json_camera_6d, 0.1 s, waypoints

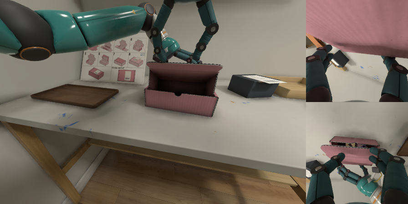R 63 -115 241, 4 79 62, -99 -6 15, 59, tips 0 -38 146, 12 38 147, -12 38 147. L 119 -101 399, 61 74 29, -59 17 79, 119, tips 0 69 145, 12 -67 147, -12 -67 147. Base. Head 12 28. Camera 987, 0 -88 -47
{"right": {"position": [0.063, -0.115, 0.241], "rotation": [-0.153, 0.616, -0.773, -0.987, -0.061, 0.147], "gripper": 0.059, "thumb": [0.000, -0.038, 0.146], "index": [0.012, 0.038, 0.147], "middle": [-0.012, 0.038, 0.147]}, "left": {"position": [0.119, -0.101, 0.399], "rotation": [-0.534, 0.656, -0.533, -0.585, 0.168, 0.793], "gripper": 0.119, "thumb": [0.000, 0.069, 0.145], "index": [0.012, -0.067, 0.147], "middle": [-0.012, -0.067, 0.147]}, "base": [0.000, 0.000, 0.000], "head": [0.210, 0.487]}

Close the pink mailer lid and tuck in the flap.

{"right": {"position": [0.056, -0.063, 0.243], "rotation": [-0.155, 0.582, -0.798, -0.987, -0.065, 0.144], "gripper": 0.059, "thumb": [0.000, -0.038, 0.145], "index": [0.012, 0.037, 0.147], "middle": [-0.012, 0.037, 0.147]}, "left": {"position": [0.119, -0.090, 0.403], "rotation": [-0.592, 0.632, -0.500, -0.637, 0.013, 0.771], "gripper": 0.119, "thumb": [0.000, 0.068, 0.146], "index": [0.012, -0.067, 0.147], "middle": [-0.012, -0.067, 0.147]}, "base": [0.000, 0.000, 0.000], "head": [0.223, 0.479]}
